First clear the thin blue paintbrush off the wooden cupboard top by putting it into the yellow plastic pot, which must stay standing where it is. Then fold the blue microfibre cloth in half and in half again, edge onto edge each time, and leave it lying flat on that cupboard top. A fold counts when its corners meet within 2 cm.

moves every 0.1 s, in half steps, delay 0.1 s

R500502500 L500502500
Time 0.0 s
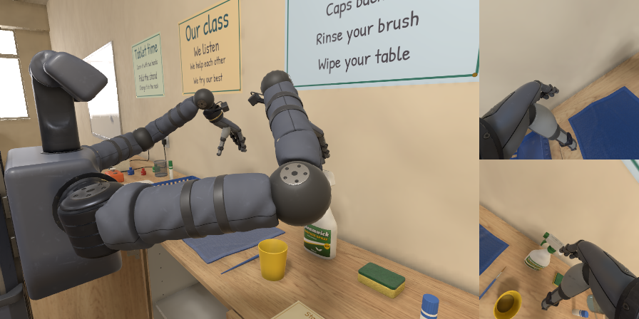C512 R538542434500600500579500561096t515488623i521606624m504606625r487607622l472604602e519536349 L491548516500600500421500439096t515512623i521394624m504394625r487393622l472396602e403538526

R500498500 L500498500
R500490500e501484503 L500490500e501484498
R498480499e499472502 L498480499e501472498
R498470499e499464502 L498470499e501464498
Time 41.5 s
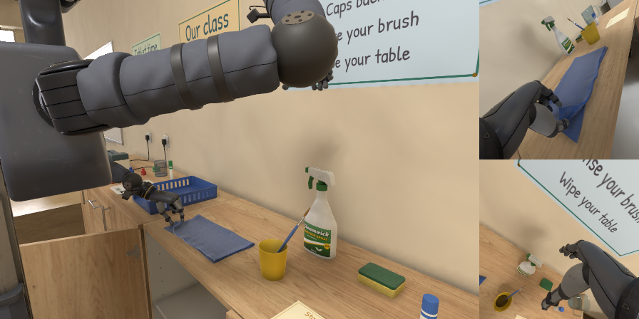C512 R538492434500600500579500561096t515488623i521606624m504606625r487607622l472604602e519486349 L437611500537593496408537511022t515479625i515428626m506456571r490459562l478461556e330536514

Li500501500m500500503r500500502
Lr500500502l501500502
Li500501500
hold
Lr500501501
hold
Lr500501501
L492500502
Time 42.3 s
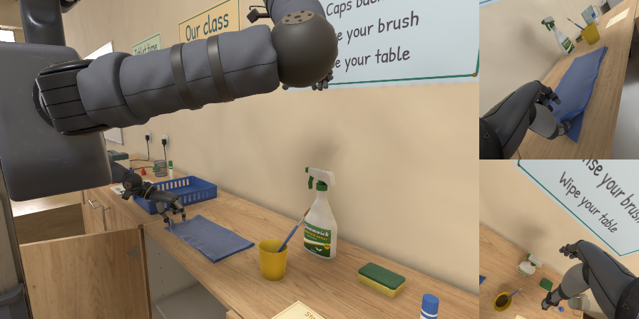C512 R538492434500600500579500561096t515488623i521606624m504606625r487607622l472604602e519486349 L437611500537593496408537511026t515482625i515425625m506457574r490459565l479461560e330536514

L472496503
L456482505
L452458505
L469442497500502500500
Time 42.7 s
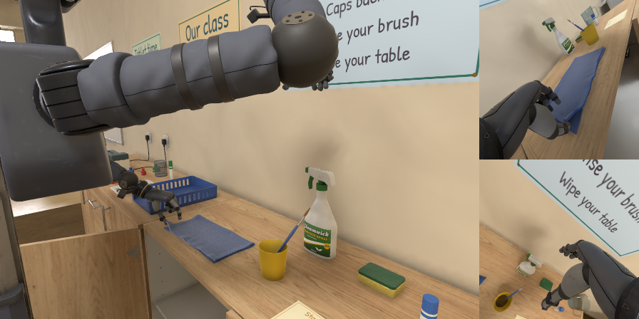C512 R538492434500600500579500561096t515488623i521606624m504606625r487607622l472604602e519486349 L430607501537593496408537511026t515482625i515425625m506457574r490460566l479461560e324527514

L503444483501508503500
L533458474503512507500
L551478468506516509500e533514519
L555496462505520510500
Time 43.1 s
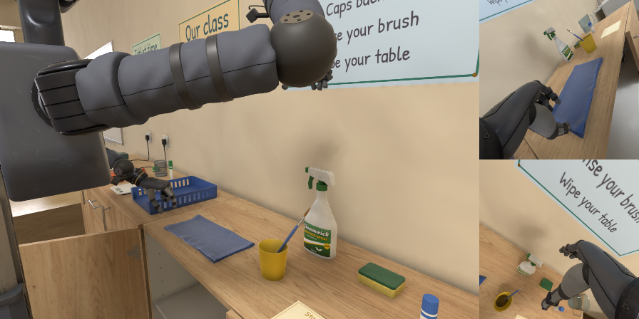C512 R538492434500600500579500561096t515488623i521606624m504606625r487607622l472604602e519486349 L431597498534594495408535516026t515482625i515425625m506457574r490460566l479461560e324522516

L562502454506522513500
L574500447508526514500
L582500441509530515500
L586502439509530515500
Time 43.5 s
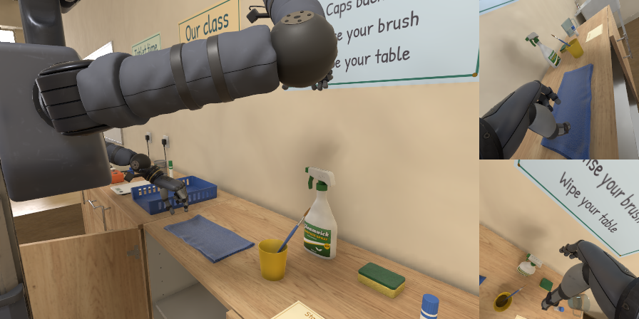C512 R538492434500600500579500561096t515488623i521606624m504606625r487607622l472604602e519486349 L444596488524597495409525534026t515482625i515425625m506457574r490460566l479461560e338534519

L587502437509528515500
L586502439509528515500
L585502438509530515500
L585502438509530515500
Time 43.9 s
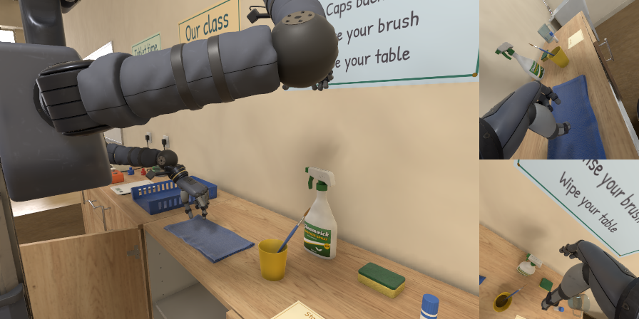C512 R538492434500600500579500561096t515488623i521606624m504606625r487607622l472604602e519486349 L463596474512599498417511555026t515482625i515425625m506457574r490460566l479461560e364548518

L580502442509528515500
L569504451509528515500
L557512458508526514500
L549522464505518510500
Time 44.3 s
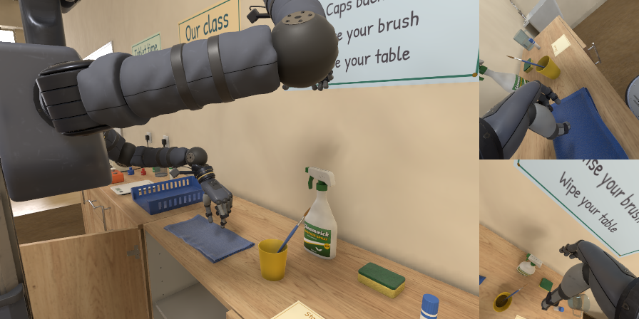C512 R538492434500600500579500561096t515488623i521606624m504606625r487607622l472604602e519486349 L481597461498600505433495574026t515482625i515425625m506457574r490460566l479461560e399550510

L537534471504510505500
L527544479502504501500
L517548487
L509544494
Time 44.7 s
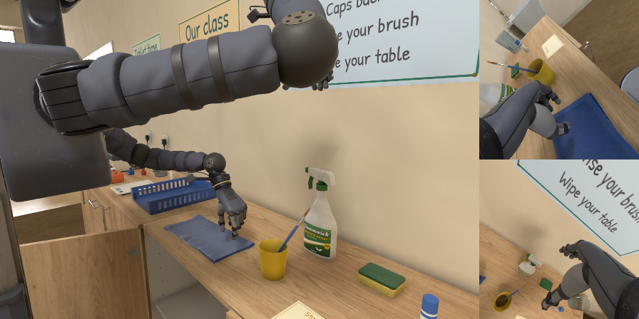C512 R538492434500600500579500561096t515488623i521606624m504606625r487607622l472604602e519486349 L488603455494600507439491579026t515482625i515425625m506457574r490460566l479461560e407551505

L501532498
L499516502
hold
L500502500
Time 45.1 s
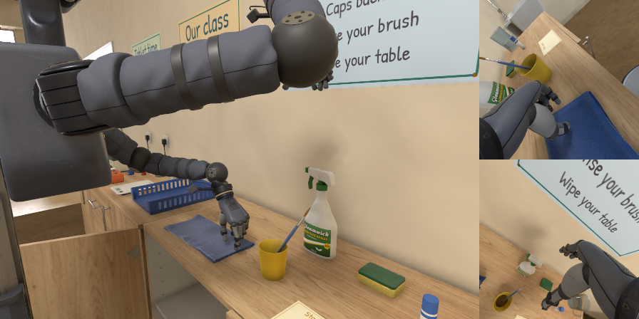C512 R538492434500600500579500561096t515488623i521606624m504606625r487607622l472604602e519486349 L489610454494600507439491579026t515482625i515425625m506457574r490460566l479461560e407554502

hold
hold
hold
L500500500
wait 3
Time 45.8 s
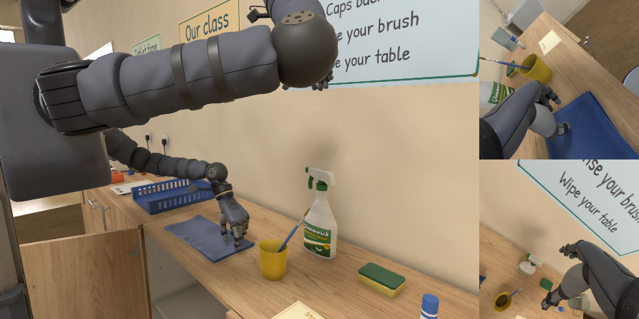C512 R538492434500600500579500561096t515488623i521606624m504606625r487607622l472604602e519486349 L489609454495600507439491578026t515482625i515425625m506457574r490460566l479461560e407554502

L498514499
L497528498
L497528498498498499500
L497522501
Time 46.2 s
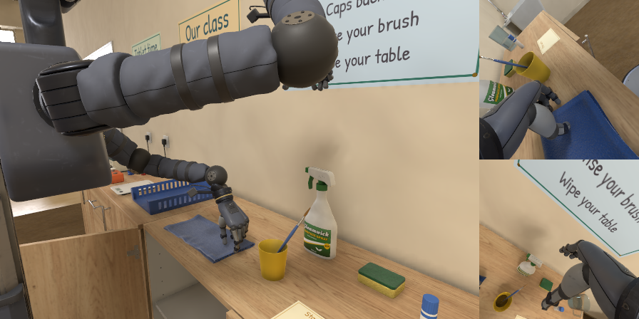C512 R538492434500600500579500561096t515488623i521606624m504606625r487607622l472604602e519486349 L489613454495600507438491578026t515482625i515425625m506457574r490460566l479461560e407555501

hold
L500506500
hold
hold
Lt500495500i500504500
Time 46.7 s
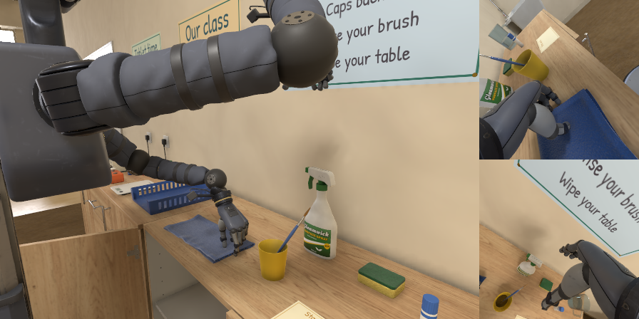C512 R538492434500600500579500561096t515488623i521606624m504606625r487607622l472604602e519486349 L489615454495600507438492578026t515482625i515425625m506457574r490460566l479461560e406556501

Li500505500
Lt500494500i500505500
L500504500t500494500i500505500
L500506500i500505500
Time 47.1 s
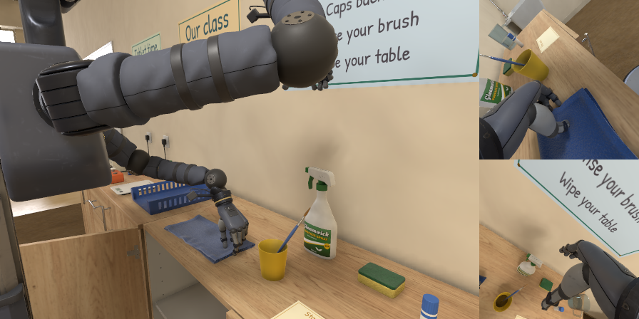C512 R538492434500600500579500561096t515488623i521606624m504606625r487607622l472604602e519486349 L489615454495600507438492578018t515476625i515430625m506457574r490460566l479461560e406556501

L498510499t500494500i500505500
L498510499t500494499i500505500
L500510500t500493499i500505500
L500512500t500498499i500505500
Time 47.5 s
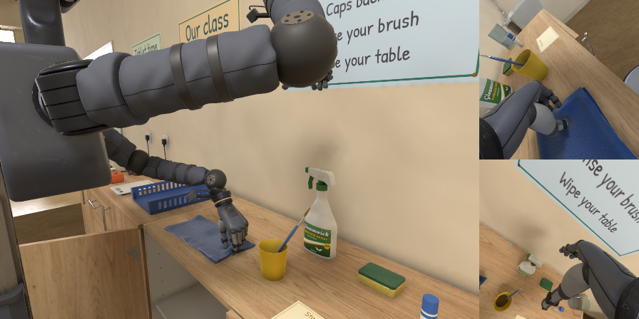C512 R538492434500600500579500561096t515488623i521606624m504606625r487607622l472604602e519486349 L489615454495600507438492578013t515474625i515436626m506457574r490460566l479461560e406556500

Li500506500
Li500506500
Li501507500
Lt500499500i501507500
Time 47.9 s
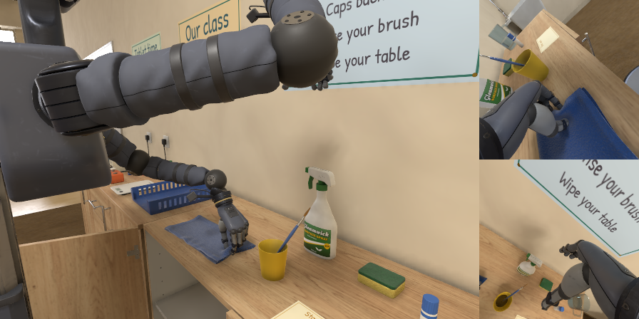C512 R538492434500600500579500561096t515488623i521606624m504606625r487607622l472604602e519486349 L489615454495600506438492578011t515475624i516441626m506457574r490460566l479461560e406556500

Li501508499
Li501508498
L499510502i501507498
L499510502
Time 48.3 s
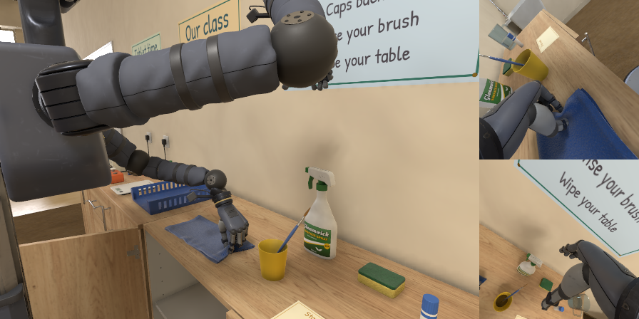C512 R538492434500600500579500561096t515488623i521606624m504606625r487607622l472604602e519486349 L489615454495600507438492578007t515475624i517449625m506457574r490460566l479461560e406556500

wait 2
L499512502
hold
Lt501493499
Lt501484497i502510496m500500498r500500498l500500498
Lt502477494i503518492m500500497r500500497
Lt502476493i503519491m500500497r500500497l501500497
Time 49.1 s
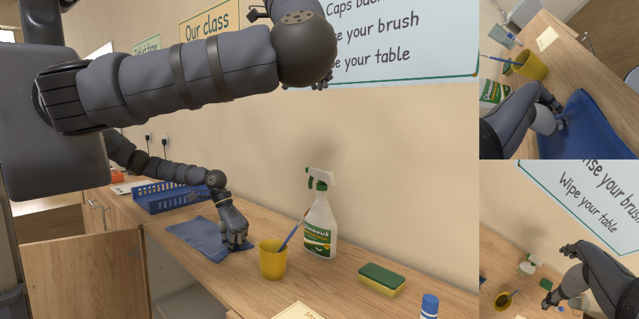C512 R538492434500600500579500561096t515488623i521606624m504606625r487607622l472604602e519486349 L489615454495600507438491578003t515472624i518452625m506456572r490460564l479461558e406556500

L498510499i503519491m500500497r500500497
Lt502477493m500500497r500500497l501499498
Li503519491m500500497r500500497l500500498
Lt502476492m500500497r500500497l500500498
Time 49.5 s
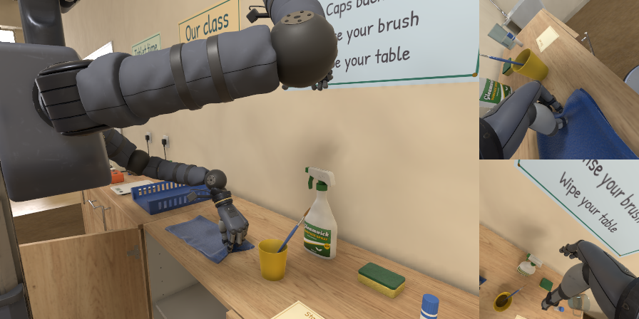C512 R538492434500600500579500561096t515488623i521606624m504606625r487607622l472604602e519486349 L489615454495600507438491578002t515471624i517452625m506456569r490460561l479460556e406556500

L499500502t502475492i504521490m500500497l500500498
L496490507497500501500i504521489m500500497r500499497l500499498
L491476511495500497500t503475492m500500497l500499498
L485456516492500495500i504522489m500499498l500499498
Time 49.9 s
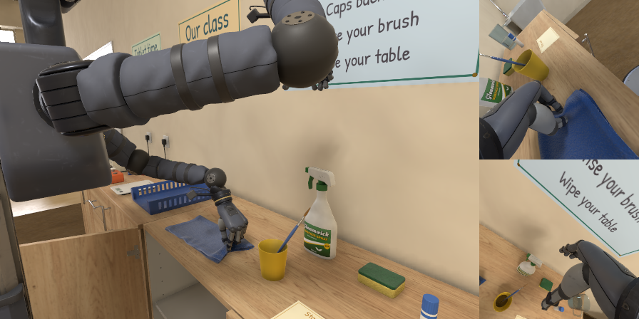C512 R538492434500600500579500561096t515488623i521606624m504606625r487607622l472604602e519486349 L488614455495600506438492578001t515470624i517451625m506456565r490459558l479460553e405556501

L479442525492500495500m500499498r499499499
L471438534490500494500l500499499
L465440540488500493500r500498499
L460446548489500491500
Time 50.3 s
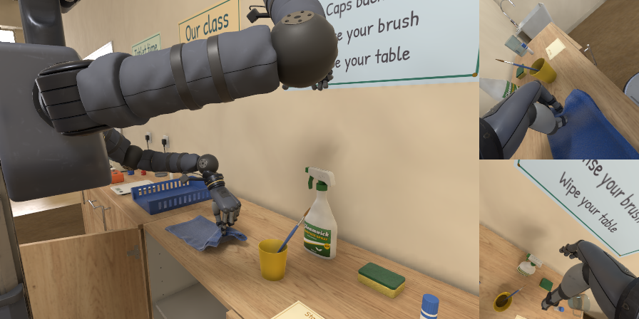C512 R538492434500600500579500561096t515488623i521606624m504606625r487607622l472604602e519486349 L482599462501600498438503578001t515469624i517451625m506455563r490458556l478458551e395552511

L454452554488500490500
L450460556485500490500
L451466559486500491500
L449480562488500490500
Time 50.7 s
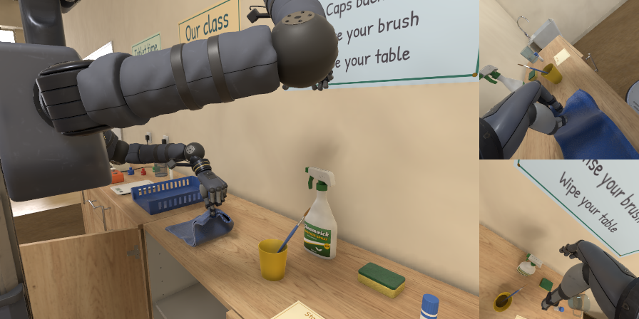C512 R538492434500600500579500561096t515488623i521606624m504606625r487607622l472604602e519486349 L472589474509599488438515577000t515468624i517450625m506455563r490457556l478458551e378548518

L446496563486500489500
L445516565484500488500
L446530563484500488500
L448540559485500490500
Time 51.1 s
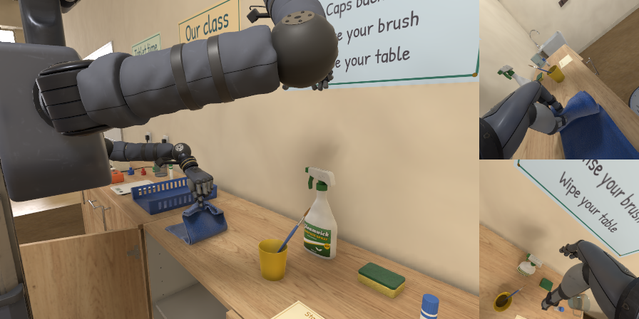C512 R538492434500600500579500561096t515488623i521606624m504606625r487607622l472604602e519486349 L462590486517596479440527575000t514468624i517450625m506455563r490457556l478458551e365546519

L453548555485500490500
L461552546489500491500t503477492e470504491
L468552539493500493500
L475548529494500494500
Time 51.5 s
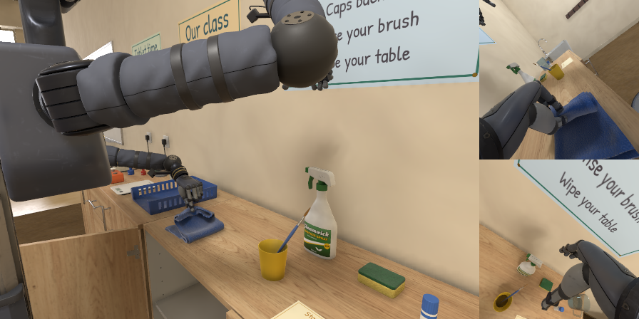C512 R538492434500600500579500561096t515488623i521606624m504606625r487607622l472604602e519486349 L452599497524592469442539571000t514468624i517450625m506455563r490457556l478458551e355548517

L479542522493500496500
L484534518
L489526514498500499500
L494514506499500497500
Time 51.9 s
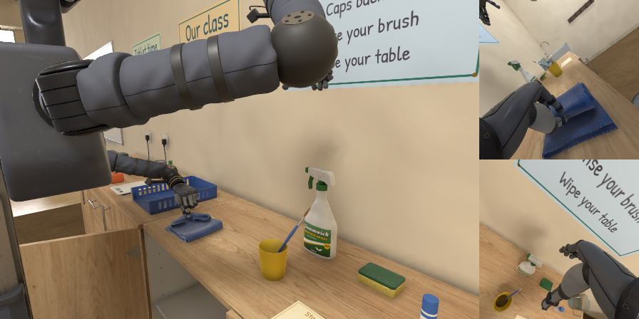C512 R538492434500600500579500561096t515488623i521606624m504606625r487607622l472604602e519486349 L448607502527590466443543570000t514468624i517450625m506455563r490457556l478458551e354551514

L497506501
hold
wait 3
Lt502486495i502513494m500500503r500501502l500501501
Lt501501499i499491500m500501506r500501504l501502505
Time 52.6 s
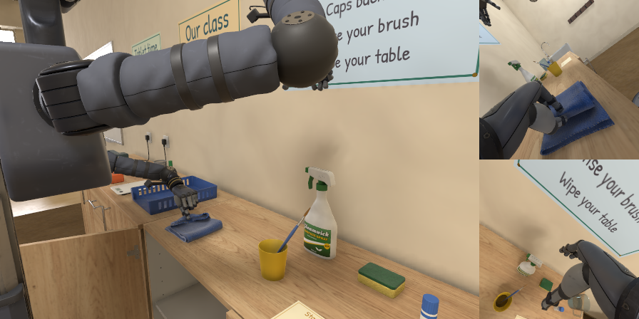C512 R538492434500600500579500561096t515488623i521606624m504606625r487607622l472604602e519486349 L448608502527590465443544570000t514468624i517450625m506455563r490457556l478458551e354552514

Lt501513500i498477500m500501510r500502508
Lt501515501i498475500m500501508l501501506
Lt501513501m500500505r500501505l500501504
Lt500505500i500494499
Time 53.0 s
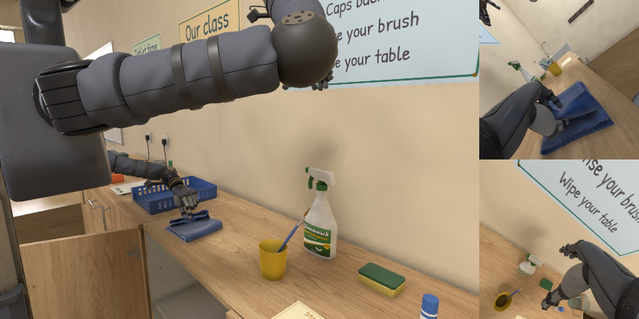C512 R538492434500600500579500561096t515488623i521606624m504606625r487607622l472604602e519486349 L448608502527590465443544570019t515477624i515430626m506457572r490459563l479460557e354552514

Lt500501500
Li500501500l500500501
hold
hold
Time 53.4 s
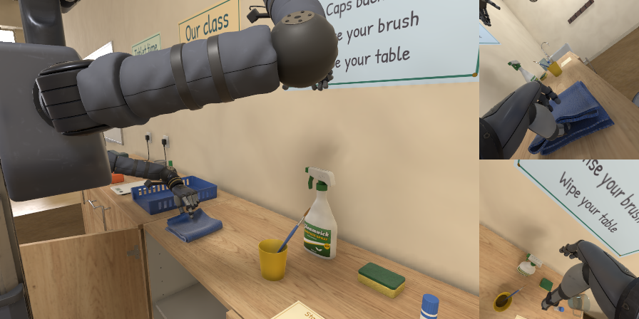C512 R538492434500600500579500561096t515488623i521606624m504606625r487607622l472604602e519486349 L448608502528590465443544570027t515482624i515424625m506456574r490460566l478461560e354552514

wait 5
L498502503
L488498519
L473494535
L463488547
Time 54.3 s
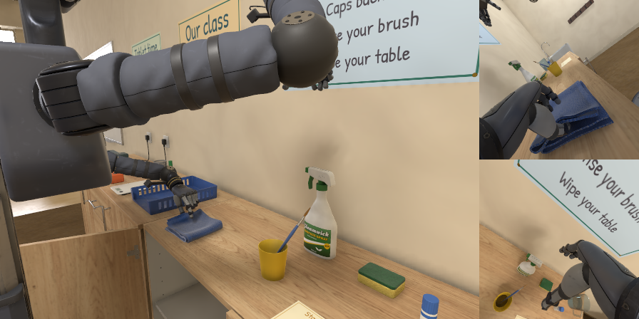C512 R538492434500600500579500561096t515488623i521606624m504606625r487607622l472604602e519486349 L446608505528590465443544570027t515482624i515424625m506456574r490460566l478461560e353550514

L457476553
L466448542500502500500e472456522
L481422526502502501500
L488422516509500508500
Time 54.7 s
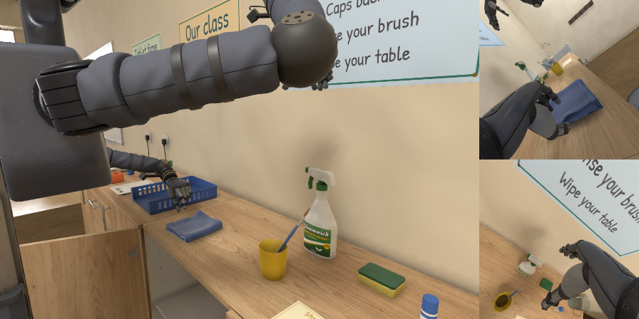C512 R538492434500600500579500561096t515488623i521606624m504606625r487607622l472604602e519486349 L438601514528590465444544570027t515482624i515424625m506456574r490460566l478461560e348545517

L490432512518500516500
L489438514523500519500
L487440518525500521500
L487446518523500519500
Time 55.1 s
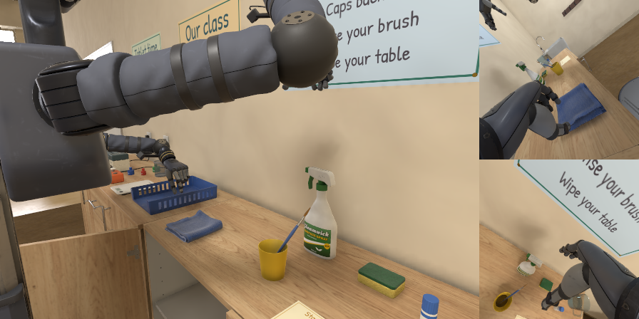C512 R538492434500600500579500561096t515488623i521606624m504606625r487607622l472604602e519486349 L436585518518596477440530575027t515482624i515424625m506456574r490460566l478461560e343534522

L488452516520500517500
L490458512518500513500
L492464509516500512500
L495472508512500510500
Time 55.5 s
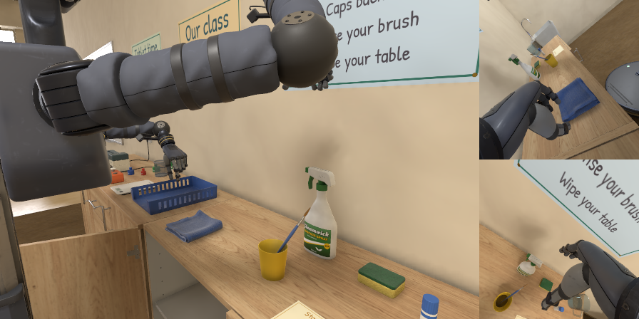C512 R538492434500600500579500561096t515488623i521606624m504606625r487607622l472604602e519486349 L432573522505600494437507578027t515482624i515424625m506456574r490460566l478461560e342525525

L496480507509500508500
hold
L499500502
hold
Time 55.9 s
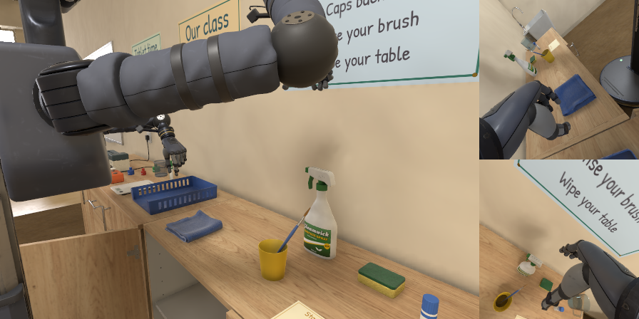C512 R538492434500600500579500561096t515488623i521606624m504606625r487607622l472604602e519486349 L431569524500600500437500578027t515482624i515424625m506456574r490460566l478461560e343523526

hold
hold
hold
hold
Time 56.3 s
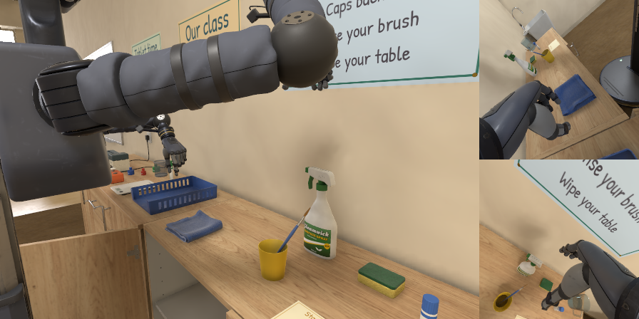C512 R538492434500600500579500561096t515488623i521606624m504606625r487607622l472604602e519486349 L431569524500600500437500578027t515482624i515424625m506456574r490460566l478461560e343523526

hold
hold
hold
hold
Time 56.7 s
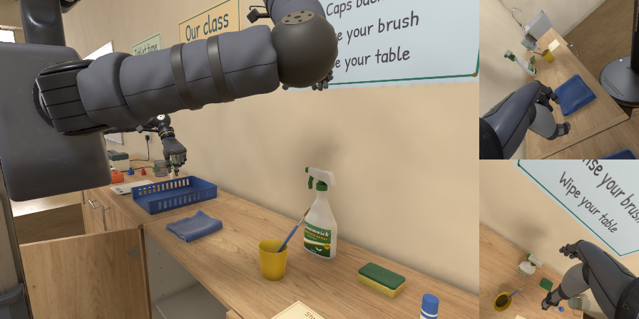C512 R538492434500600500579500561096t515488623i521606624m504606625r487607622l472604602e519486349 L431569524500600500437500578027t515482624i515424625m506456574r490460566l478461560e343524526

done
